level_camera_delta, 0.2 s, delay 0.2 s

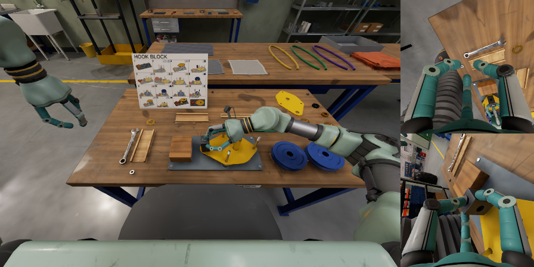R 31 442 339, -87 50 0, 50 87 -1, 29, tips 0 -12 141, 26 10 145, -26 10 146. L -407 311 314, 0 100 0, -17 0 99, 28, tips 0 22 146, 19 -11 147, -19 -11 146. Base. Head 0 50. Camera 1366, 0 77 64, 100 0 0

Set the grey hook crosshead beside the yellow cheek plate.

R499500500500500500507t500496500i504502500m497501501 L500500500500500500499t500500500i500500500m500501500 B500500500
